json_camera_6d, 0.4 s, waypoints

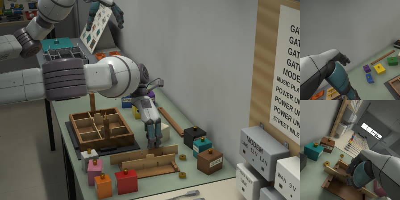R 7 153 1615, 4 95 31, 27 29 -92, 10, tips 21 43 153, 33 73 154, 9 73 155. L -198 -324 1947, 2 92 40, -95 15 -29, 119, tips 22 14 152, 34 -129 154, 9 -130 154. Base. Camera 1708, -2 -92 -40
{"right": {"position": [0.007, 0.153, 1.615], "rotation": [0.962, -0.123, 0.245, 0.270, 0.286, -0.919], "gripper": 0.010, "thumb": [0.021, 0.043, 0.153], "index": [0.033, 0.073, 0.154], "middle": [0.009, 0.073, 0.155]}, "left": {"position": [-0.198, -0.324, 1.947], "rotation": [0.323, 0.372, -0.870, -0.946, 0.146, -0.288], "gripper": 0.119, "thumb": [0.022, 0.014, 0.152], "index": [0.034, -0.129, 0.154], "middle": [0.009, -0.130, 0.154]}, "base": [0.000, 0.000, 0.000]}

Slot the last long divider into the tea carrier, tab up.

{"right": {"position": [0.008, 0.162, 1.618], "rotation": [0.962, -0.124, 0.245, 0.271, 0.285, -0.919], "gripper": 0.010, "thumb": [0.021, 0.044, 0.153], "index": [0.033, 0.073, 0.154], "middle": [0.009, 0.073, 0.155]}, "left": {"position": [-0.198, -0.324, 1.947], "rotation": [0.323, 0.372, -0.871, -0.946, 0.146, -0.288], "gripper": 0.119, "thumb": [0.022, 0.014, 0.152], "index": [0.033, -0.130, 0.154], "middle": [0.009, -0.130, 0.154]}, "base": [0.000, 0.000, 0.000]}
